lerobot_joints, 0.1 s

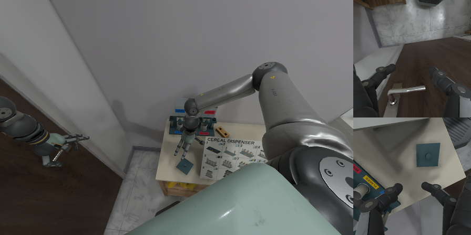R joints 94 47 -125 115 -60 -11 35, 430 -253 191, 1 -1 -100, -50 87 -1, 35, tips 0 -27 145, 23 101 131, 0 25 146, -23 102 129. L joints 107 48 -118 94 -74 10 92, 554 332 323, 0 0 -100, -74 68 0, 60, tips 0 40 145, 23 -103 129, 0 -38 147, -23 -102 129. Torso joints 881. Base. Head -25 48. Camera 128 -33 855, 60 -28 -75, -42 -91 0
{"right_j1.pos": 94.2, "right_j2.pos": 47.0, "right_j3.pos": -124.6, "right_j4.pos": 115.1, "right_j5.pos": -60.2, "right_j6.pos": -11.0, "right_j7.pos": 34.8, "right_grip.pos": 28, "right_thumb_x.pos": 0.0, "right_thumb_y.pos": -27.2, "right_thumb_z.pos": 145.0, "right_index_x.pos": 23.0, "right_index_y.pos": 100.6, "right_index_z.pos": 131.0, "right_middle_x.pos": 0.0, "right_middle_y.pos": 25.4, "right_middle_z.pos": 146.4, "right_ring_x.pos": -23.0, "right_ring_y.pos": 102.4, "right_ring_z.pos": 129.0, "left_j1.pos": 107.1, "left_j2.pos": 48.2, "left_j3.pos": -118.4, "left_j4.pos": 93.6, "left_j5.pos": -73.9, "left_j6.pos": 10.1, "left_j7.pos": 91.6, "left_grip.pos": 48, "left_thumb_x.pos": 0.0, "left_thumb_y.pos": 39.8, "left_thumb_z.pos": 144.7, "left_index_x.pos": 23.0, "left_index_y.pos": -102.5, "left_index_z.pos": 129.1, "left_middle_x.pos": 0.0, "left_middle_y.pos": -38.3, "left_middle_z.pos": 146.7, "left_ring_x.pos": -23.0, "left_ring_y.pos": -102.2, "left_ring_z.pos": 129.0, "t1.pos": 880.8, "forward.pos": 0.0, "left.pos": 0.0, "turn_left.pos": 0.0, "pan.pos": -24.8, "tilt.pos": 48.1}

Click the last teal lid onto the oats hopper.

{"right_j1.pos": 87.5, "right_j2.pos": 44.7, "right_j3.pos": -124.7, "right_j4.pos": 115.5, "right_j5.pos": -56.8, "right_j6.pos": -17.3, "right_j7.pos": 37.1, "right_grip.pos": 28, "right_thumb_x.pos": 0.0, "right_thumb_y.pos": -27.2, "right_thumb_z.pos": 145.0, "right_index_x.pos": 23.0, "right_index_y.pos": 103.4, "right_index_z.pos": 128.3, "right_middle_x.pos": 0.0, "right_middle_y.pos": 26.0, "right_middle_z.pos": 146.3, "right_ring_x.pos": -23.0, "right_ring_y.pos": 102.1, "right_ring_z.pos": 129.4, "left_j1.pos": 107.1, "left_j2.pos": 48.2, "left_j3.pos": -118.4, "left_j4.pos": 93.6, "left_j5.pos": -73.9, "left_j6.pos": 10.1, "left_j7.pos": 91.6, "left_grip.pos": 49, "left_thumb_x.pos": 0.0, "left_thumb_y.pos": 40.1, "left_thumb_z.pos": 144.7, "left_index_x.pos": 23.0, "left_index_y.pos": -101.7, "left_index_z.pos": 129.9, "left_middle_x.pos": 0.0, "left_middle_y.pos": -38.6, "left_middle_z.pos": 146.7, "left_ring_x.pos": -23.0, "left_ring_y.pos": -102.2, "left_ring_z.pos": 129.0, "t1.pos": 880.3, "forward.pos": 0.0, "left.pos": 0.0, "turn_left.pos": 0.0, "pan.pos": -24.7, "tilt.pos": 48.1}
